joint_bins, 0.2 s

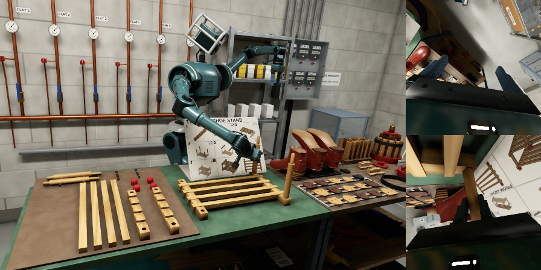R joints 66 53 -90 64 -34 63 80, 526 -261 103, 9 82 -57, -99 11 0, 24. L joints -18 126 35 103 126 -93 31, 390 334 417, 0 0 -100, 0 100 0, 110. Torso joints 447. Base. Camera 935 -1474 578, -48 83 -28, 85 52 7

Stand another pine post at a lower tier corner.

128 128 128 128 128 128 128 85 128 128 128 128 128 128 128 255 128 128 128 128
